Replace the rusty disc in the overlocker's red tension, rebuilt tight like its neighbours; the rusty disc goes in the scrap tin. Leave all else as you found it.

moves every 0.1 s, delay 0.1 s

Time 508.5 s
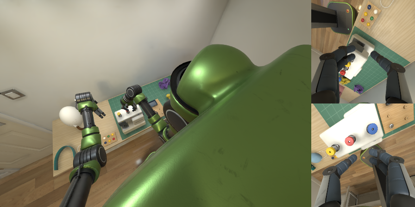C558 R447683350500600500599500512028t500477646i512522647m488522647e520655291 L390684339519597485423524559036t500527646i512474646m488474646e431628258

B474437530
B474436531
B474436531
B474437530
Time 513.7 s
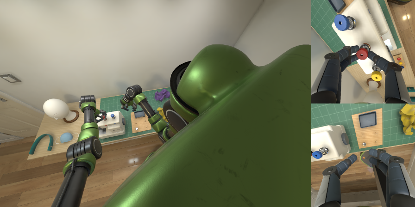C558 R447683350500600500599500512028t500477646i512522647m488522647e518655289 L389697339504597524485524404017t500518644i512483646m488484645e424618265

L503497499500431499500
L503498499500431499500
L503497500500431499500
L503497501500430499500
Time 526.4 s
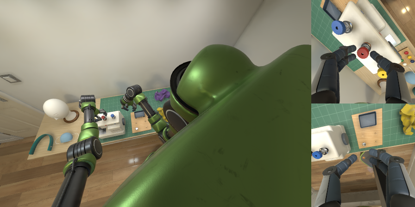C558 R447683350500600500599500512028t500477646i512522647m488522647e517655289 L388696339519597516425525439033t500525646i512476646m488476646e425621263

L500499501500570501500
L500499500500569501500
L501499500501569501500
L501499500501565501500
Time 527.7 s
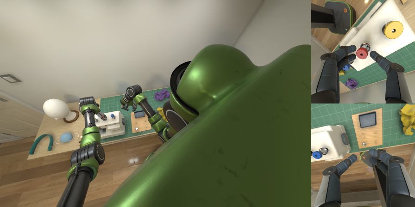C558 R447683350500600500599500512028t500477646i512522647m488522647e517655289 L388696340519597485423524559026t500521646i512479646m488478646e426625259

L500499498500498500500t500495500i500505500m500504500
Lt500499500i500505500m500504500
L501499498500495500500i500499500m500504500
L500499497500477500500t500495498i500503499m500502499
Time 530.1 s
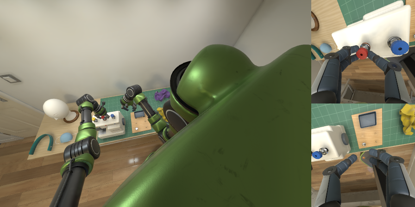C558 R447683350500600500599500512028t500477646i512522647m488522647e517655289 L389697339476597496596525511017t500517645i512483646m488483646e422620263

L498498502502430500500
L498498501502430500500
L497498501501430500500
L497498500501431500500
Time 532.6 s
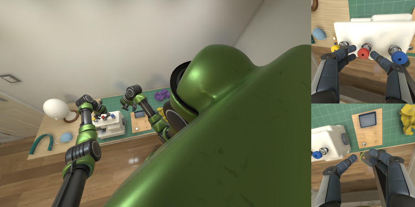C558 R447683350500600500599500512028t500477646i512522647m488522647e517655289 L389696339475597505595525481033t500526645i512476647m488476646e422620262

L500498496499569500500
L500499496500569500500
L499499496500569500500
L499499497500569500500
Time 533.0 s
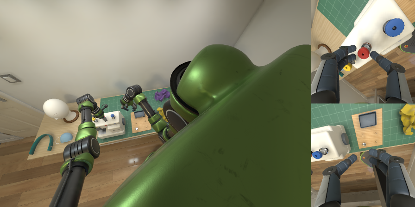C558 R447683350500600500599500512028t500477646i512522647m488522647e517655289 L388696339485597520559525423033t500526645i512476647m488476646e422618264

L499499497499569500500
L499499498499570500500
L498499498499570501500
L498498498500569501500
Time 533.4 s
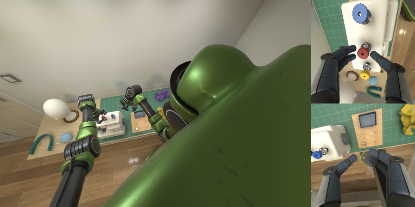C558 R447683350500600500599500512028t500477646i512522647m488522647e517655289 L388696339506597524473525407033t500526645i512476647m488476646e423618265

L499499499500569501500
L499499499500569501500
L499499500500569501500
L499499500500569501500
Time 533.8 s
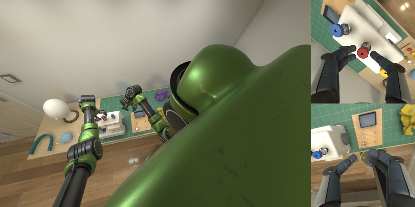C558 R447683350500600500599500512028t500477646i512522647m488522647e517655289 L388696339522597512414525456033t500526645i512476647m488476646e425621263

L500499501500569501500
L500499501500569501500
L501499500500569501500
L501499500500565501500
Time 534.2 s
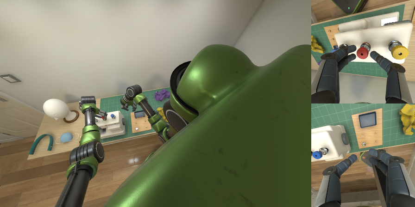C558 R447683350500600500599500512028t500477646i512522647m488522647e517655289 L388696340524597494406525524033t500526645i512476647m488476646e426624260

L500499500501546501500
L500499499501525501500
hold
L500499498
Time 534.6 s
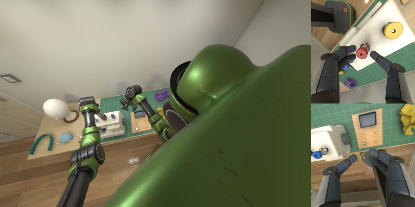C558 R447683350500600500599500512028t500477646i512522647m488522647e517655289 L388696340518597485423523560033t500526645i512476647m488476646e426626259

hold
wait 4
L500500498
hold
hold
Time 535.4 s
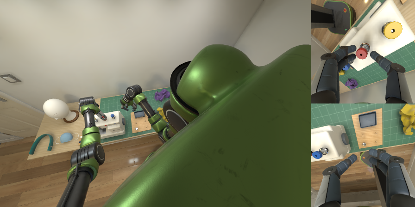C558 R447683350500600500599500512028t500477646i512522647m488522647e517655289 L388696340518597485423523560033t500526645i512476647m488476646e426626259

hold
L501498498500499499500t500497500i500504500m500503500
L502497498t500490500i500505500m500509500
L502498498500498499500i500505500
Lt500496500i500505500m500504500
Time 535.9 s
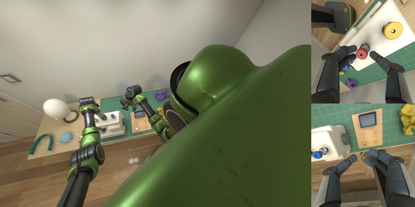C558 R447683350500600500599500512028t500477646i512522647m488522647e517655289 L388696340519597486423524559022t500519645i512480647m488481646e426626259

L501499498t500501500i500505500m500499500
L501499498500495500500t500495498i500503499m500503499
L500499497499477500500t500485494i500509496m500511496
L500499497499455500500t500481492i500511495m500513495
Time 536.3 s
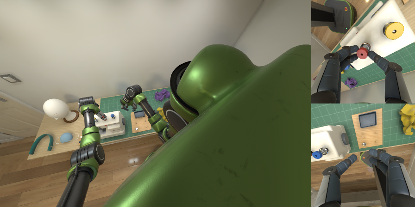C558 R447683350500600500599500512028t500477646i512522647m488522647e517655289 L388696340521597487418525552020t500519645i512482646m488483646e426625259

L499499496499439500500t500485495i500509497m500510497
L500499495500433500500t500484494i500510497m500511497
L501498495500431500500t500482493i500512496m500513496
L502499495500430500500t500480491i500515494m500515494
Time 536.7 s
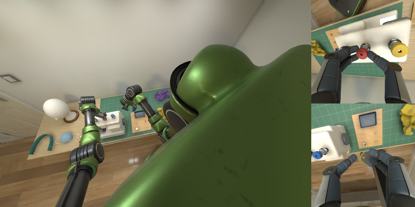C558 R447683350500600500599500512028t500477646i512522647m488522647e518655289 L388696339525597502403525492018t500517644i512482646m488483646e426623261

L502499496499430500500t500478490i500516493m500517493
L503499496499430500500
L503498497499431500500i500516494
L503498498499431499500t500479491
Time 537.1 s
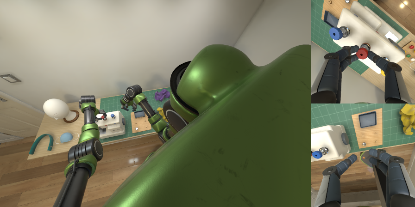C558 R447683350500600500599500512028t500477646i512522647m488522647e517655289 L388696339515597520440525424017t500517644i512483646m488484646e424620264

L503498498499431499500
L503498499499430499500
L503498499499430499500
L503498500500430499500
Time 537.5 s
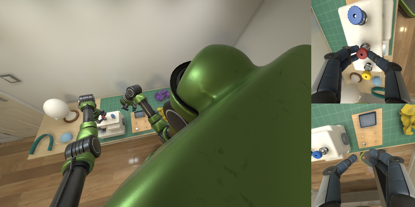C558 R447683350500600500599500512028t500477646i512522647m488522647e517655289 L388696339493597523525524406017t500517644i512483646m488484646e422617266

L503498501500430499500
L502498501500430499500
L502498501501431499500
L501498502501431500500
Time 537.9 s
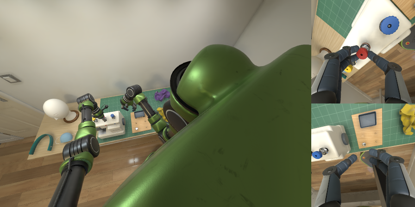C558 R447683350500600500599500512028t500477646i512522647m488522647e517655289 L389696339479597511585524454017t500517644i512483646m488484646e421617265

L501498502501430500500
L500498502501430500500
L499498502501430499500
L499498501501430499500
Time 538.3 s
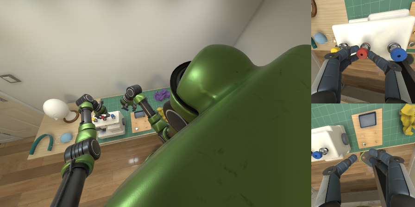C558 R447683350500600500599500512028t500477646i512522647m488522647e517655289 L389696339476597494595525521017t500517644i512483646m488484646e422621262

L498498501501430500500
L498498500501430500500
L497499500501430501500
L497499499501434501500
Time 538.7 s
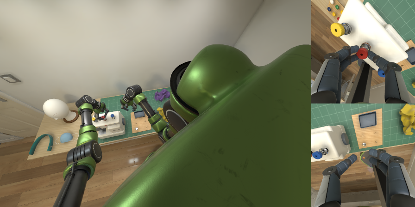C558 R447683350500600500599500512028t500477646i512522647m488522647e517655288 L389696339491597477540525588017t500517644i512483646m488484646e424624259

L498499499501453501500
L499498499501475500500
hold
hold
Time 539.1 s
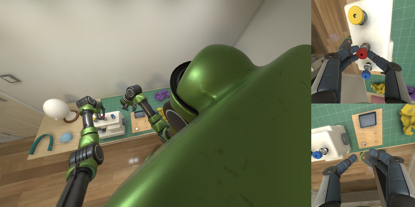C558 R447683350500600500599500512028t500477646i512522647m488522647e517655289 L388696340500597476501524597017t500517644i512483646m488484646e424625258

hold
hold
L500499498500501501500t500489496i500508497m500509497
Lt500501500i500501500m500501500
L500499498500502501500t500502500i500499500m500499500
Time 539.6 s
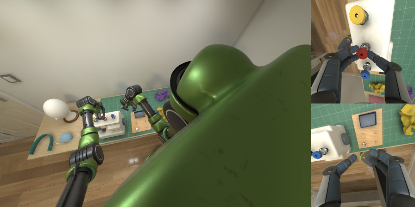C558 R447683350500600500599500512028t500477646i512522647m488522647e517655289 L388696340500597476501524597018t500518644i512482646m488483646e425625258

L501499498500505501500t500503500i500497500m500497500
L502499498500524501500t500503500i500496500m500496500
L502499497500545500500t500504500i500495500m500494500
L503499497500561500500t500505500
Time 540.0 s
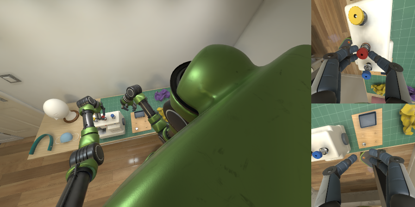C558 R447683350500600500599500512028t500477646i512522647m488522647e517655289 L389696340493597476524525594027t500522645i512478646m488479646e425625259

L503499497500567500500
L503499497500569500500t500502501
L502499496500569500500
L501498496500569499500
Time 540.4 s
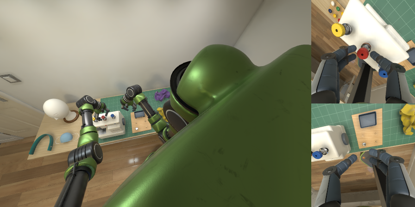C558 R447683350500600500599500512028t500477646i512522647m488522647e517655289 L389696339479597486579526556033t500526645i512476646m488476646e423623260

L501499496500569499500
L500499496499569499500
L500499496499569500500
L500499496499569500500
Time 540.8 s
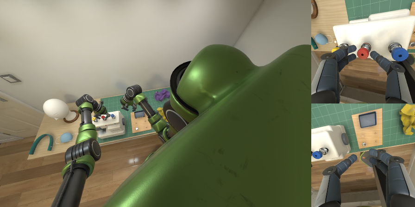C558 R447683350500600500599500512028t500477646i512522647m488522647e517655289 L389696339475597505595525481033t500526646i512476646m488476646e422619263

L500499496500569500500
L499498496500569499500
L499499496499569500500
L498499497499569500500
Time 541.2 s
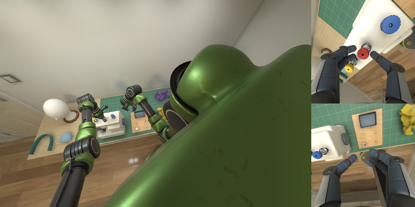C558 R447683350500600500599500512028t500477646i512522647m488522647e517655289 L388696339487597521551525417033t500526646i512476646m488476646e422618265

L499499498499569500500
L498499498499569500500
L499499499499570500500
L499499499500570501500
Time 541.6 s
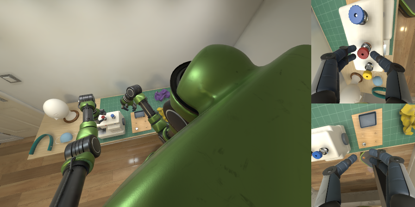C558 R447683350500600500599500512028t500477646i512522647m488522647e517655289 L388696339509597523465524410033t500526646i512476646m488476646e424618265

L499499499500570501500
L499499499500569501500
L499499500500569501500
L500499501500569501500
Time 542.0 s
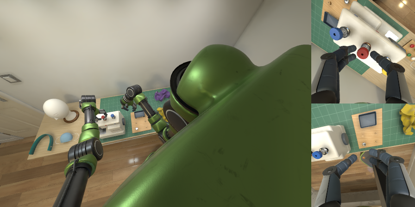C558 R447683350500600500599500512028t500477646i512522647m488522647e517655289 L388696339522597509410524465033t500526646i512476646m488476646e425622262

L500499501500569501500
L501499500500569501500
L501499500500565501500
L500499500500546501500
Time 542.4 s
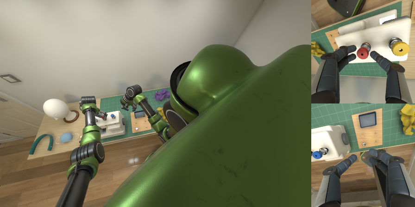C558 R447683350500600500599500512028t500477646i512522647m488522647e517655289 L388696340521597489412524541033t500526646i512476646m488476646e426625259

hold
L499499499501508500500
L500499498
hold
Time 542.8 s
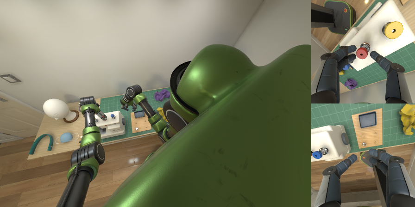C558 R447683350500600500599500512028t500477646i512522647m488522647e517655289 L388696340518597485423524559033t500526646i512476646m488476646e426625259

hold
Lt500495500i500505500m500505500
hold
L501499498500499499500t500494500
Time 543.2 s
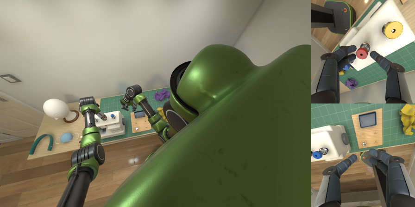C558 R447683350500600500599500512028t500477646i512522647m488522647e517655289 L388696340518597485423523559027t500523646i512479646m488479646e426626259

Lt500494500i500505500m500505500
L500498498500499500500t500495500i500505500m500505500
L500499498500495500500t500496498i500503499m500502499
L500499497500476500500t500488495i500509497m500508497
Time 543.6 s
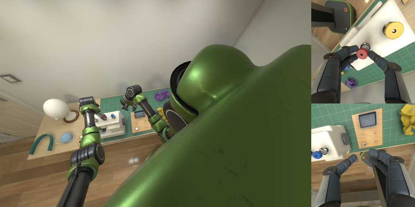C558 R447683350500600500599500512028t500477646i512522647m488522647e517655289 L388696340519597486422524557021t500519646i512481647m488482647e426626259

L500499496500455500500t500480490i500515493m500514494
L500498496500439500500t500478490i500516494m500515494
L500498495500433500500i500516494m500515494
L501498495500431500500i500516494
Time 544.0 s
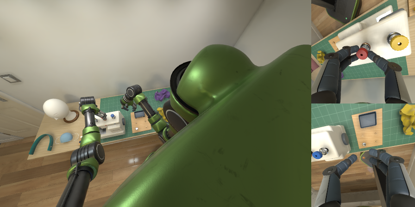C558 R447683350500600500599500512028t500477646i512522647m488522647e518655289 L388696339524597500403524502018t500517644i512482646m488483646e426624260

L501498495499431500500
L502498496499431500500
L502498496499431500500
L503498497500431500500
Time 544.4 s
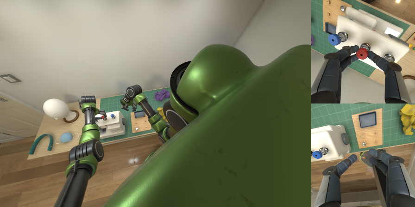C558 R447683350500600500599500512028t500477646i512522647m488522647e517655289 L388696339518597516425524438017t500517644i512483646m488483646e425621263

L503498497500431500500
L503498498500431499500
L503497498500430499500
L503497499500430499500
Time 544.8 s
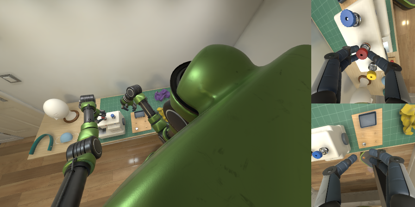C558 R447683350500600500599500512028t500477646i512522647m488522647e517655289 L388696339498597524504524403017t500517644i512483646m488484646e423618265

L503498500500430499500
L503498501500431499500
L502498501501431499500
L502498501501431499500
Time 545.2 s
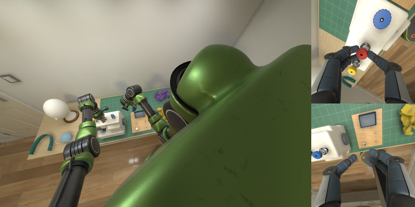C558 R447683350500600500599500512028t500477646i512522647m488522647e517655289 L389696339481597515574524437017t500517644i512483646m488484646e422617265

L501498502501430500500
L501498502501430500500
L500498502501430500500
L499498502502430500500
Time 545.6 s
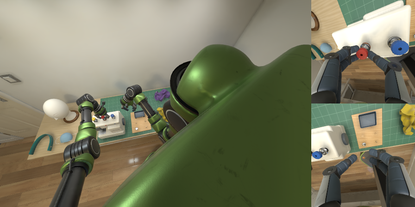C558 R447683350500600500599500512028t500477646i512522647m488522647e517655289 L389696339475597495596525511017t500517644i512483646m488484646e422620263

L499498501502430500500
L498497501502430500500
L498497501502431500500
L497497500501431501500
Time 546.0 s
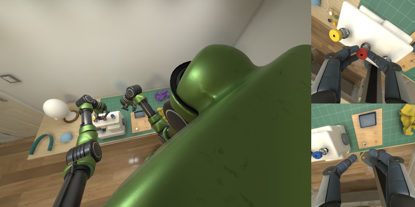C558 R447683350500600500599500512028t500477646i512522647m488522647e517655289 L389696339484597481565525572017t500517644i512483646m488484646e423624260

L497497500501434501500
L498497500501453501500
hold
hold
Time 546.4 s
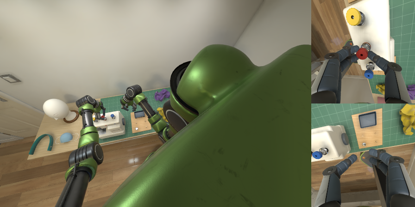C558 R447683350500600500599500512028t500477646i512522647m488522647e517655289 L389695340499597475502525597017t500517644i512483646m488484646e425625258

L500499498501498500500
hold
hold
R488499496 L500490498500499501500
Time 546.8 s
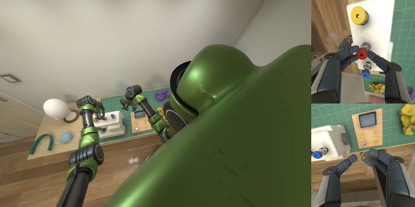C558 R447683350500600500599500512028t500477646i512522647m488522647e517655289 L388695340500597476501524597017t500517644i512483646m488484646e425626258

R474499494 L499480497501497501500
R454499490 L490470491501494500500
R439500487500500499500 L478468483502491500500i500517493
R429500485 L461476473502490500500
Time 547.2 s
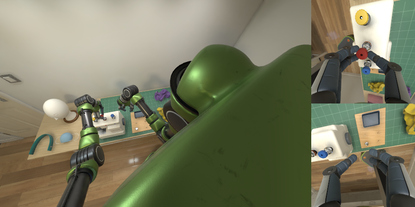C558 R437683348500600500599500512028t500477646i512522647m488522647e511654293 L386688339500597476496524597017t500517644i512483646m488484646e424628256

R424500484 L448487464501489500500
R424499484501501500500 L441496459501489500500
R424500484 L440499457501489500500
R426502484500501500500 L441499459502489500500
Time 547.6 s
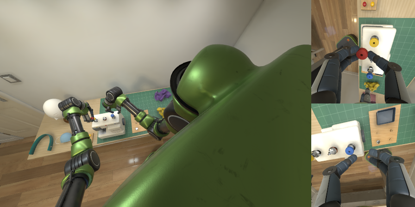C558 R408684343502600500599498511028t500477646i512522647m488522647e496649300 L367684326504598479482522596017t500517644i512483646m488484646e418630249

R432506485 L444499461502490501500
R451514489 L453499467501492501500
R471520494 L465499475501494501500
R489518498 L480499485
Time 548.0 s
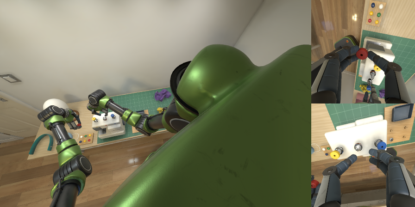C558 R389688339503600500599497511028t500477646i512522647m488522647e483643303 L350684314506598481472520594017t500517644i512483646m488484646e411629244

L492499493500498500500
hold
hold
hold
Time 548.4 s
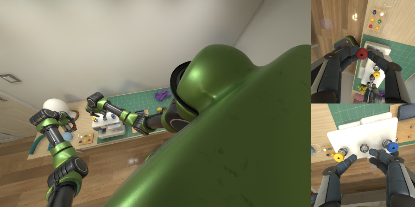C558 R388690339502600500599498511028t500477646i512522647m488522647e482643303 L348684313506598481470520593017t500517644i512483646m488484646e409629244

R501500499
hold
hold
L502499499
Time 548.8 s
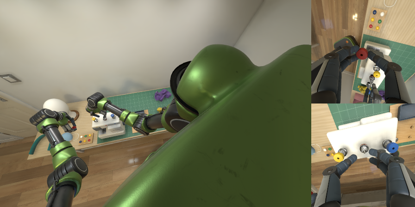C558 R388691339502600500599498511028t500477646i512522647m488522647e482643303 L348684313506598481470520593017t500517644i512483646m488484646e409629244

hold
R502499500
hold
R502499500
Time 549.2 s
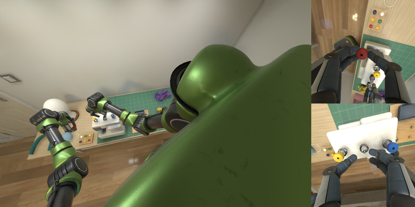C558 R388691339502600500599498511028t500477646i512522647m488522647e482643303 L348684313506598481470520593017t500517644i512483646m488484646e409629244

hold
hold
R503509500
R504520501
R504528500
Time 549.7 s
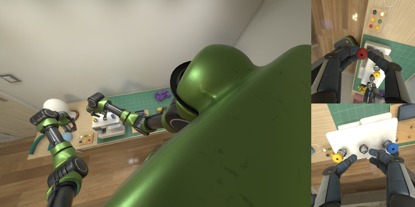C558 R389693340502600500599498511028t500477646i512522647m488522647e483644303 L348684313506598481470520593017t500517644i512483646m488484646e409629244

R502528500
R501519500
hold
hold
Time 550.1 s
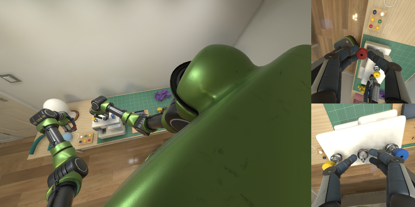C558 R389701340502600500599498511028t500477646i512522647m488522647e483644302 L348684313506598481470520593017t500517644i512483646m488484646e409629244

hold
R501499499t500505500i500496500m500496500
Ri500495500m500495500
R501499499501499500500t500505500
Rt500506500i500495500m500495500
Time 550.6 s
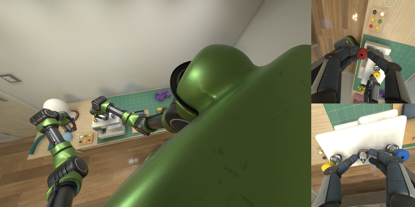C558 R389701340502600500599498511020t500481646i512518647m488518647e483644302 L348684313506598481470520593017t500517644i512483646m488484646e409629244

R501499499500498500500t500505500i500495500m500495500
Rt500506500i500495500m500495500
Rt500500499i500495500m500495500 Lt500481492i500517492
R501498499t500503498i500499499m500499499
